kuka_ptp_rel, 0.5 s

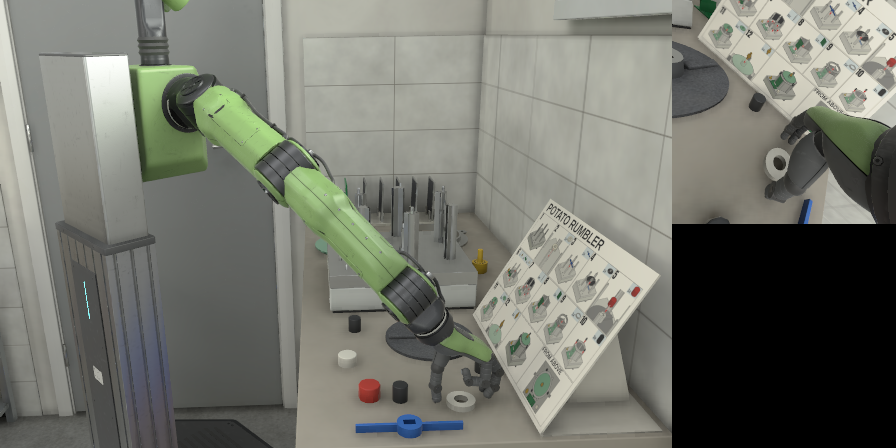R joints -51 73 37 35 98, 145 -767 783, 0 1 -100, 86 -51 0, 72, tips 15 3 124, 24 91 126, 6 91 126, -10 41 66. Torso joints 680. Base. Camera -621 -1273 1360, 66 69 -30, 72 -69 -2

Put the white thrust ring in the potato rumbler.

PTP_REL {A1 -0.24, A2 -0.58, A3 1.71, A4 -3.72, A5 2.04}
GRIP(70.8)
SET_thumb({thumb_x 0.0, thumb_y 1.9, thumb_z 0.0})
SET_index({index_x 0.1, index_y -2.0, index_z 0.2})
SET_middle({middle_x 0.1, middle_y -2.8, middle_z 0.5})
